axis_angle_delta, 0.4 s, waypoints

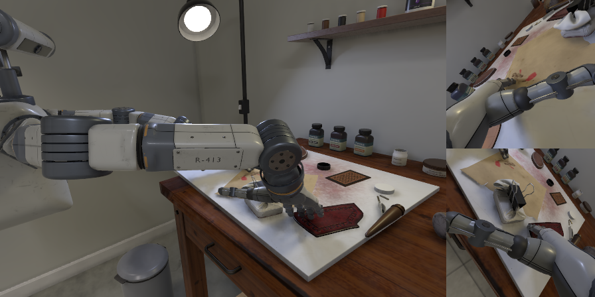R 403 -544 23, -14 -5 -99, 92 36 -15, 96, tips 123 3 32, 26 137 105, 5 151 104, -17 140 101, -38 124 84. L 536 -186 -3, 14 -10 -98, -78 60 -17, 96, tips 122 -2 32, 25 -130 111, 6 -139 113, -15 -131 110, -39 -125 83. Camera 93 -807 334, 55 78 -30, 80 -59 -6

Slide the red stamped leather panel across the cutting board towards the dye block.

right position: -4.6 -1.0 -0.2; rotation: -0.06 0.13 0.99 5.6; thumb: 0.0 -0.2 -0.1; index: 0.0 0.0 0.0; middle: -0.1 -0.6 0.4; ring: 0.0 -0.4 0.4
left position: 0.0 3.4 2.7; rotation: 0.45 0.62 0.65 3.2; thumb: 0.0 0.1 0.0; index: -0.1 -0.1 -0.1; middle: -0.2 0.3 0.3; ring: 0.0 0.0 0.0; little: -0.1 0.0 0.0
